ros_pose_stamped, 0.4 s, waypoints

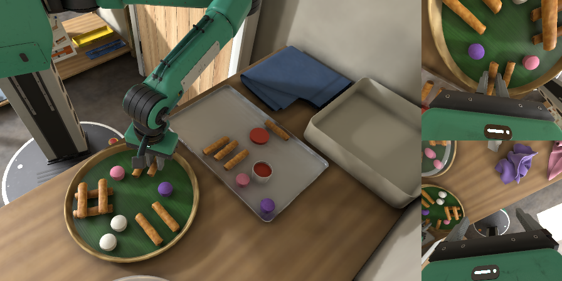R 568 -107 1052, 0 0 -100, 0 -100 0, 110. L 471 308 833, -1 0 -100, -64 -77 1, 17. Base. Camera 889 240 1475, -54 28 -79, 38 92 6
right_pose: {position: {x: 0.5677, y: -0.1070, z: 1.0520}, orientation: {x: 1.000, y: 0.000, z: -0.001, w: 0.001}}
right_gripper: {position: 0.1100}
left_pose: {position: {x: 0.4709, y: 0.3076, z: 0.8330}, orientation: {x: 0.940, y: -0.342, z: -0.005, w: 0.002}}
left_gripper: {position: 0.0172}
base: {forward: 0.0000, left: 0.0000, turn_left: 0.000}

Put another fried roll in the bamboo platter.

right_pose: {position: {x: 0.5677, y: -0.1071, z: 1.0520}, orientation: {x: 1.000, y: 0.000, z: 0.000, w: 0.001}}
left_pose: {position: {x: 0.4704, y: 0.3078, z: 0.8264}, orientation: {x: 0.940, y: -0.342, z: -0.004, w: 0.002}}
left_gripper: {position: 0.0165}
base: {forward: 0.0001, left: 0.0000, turn_left: 0.000}
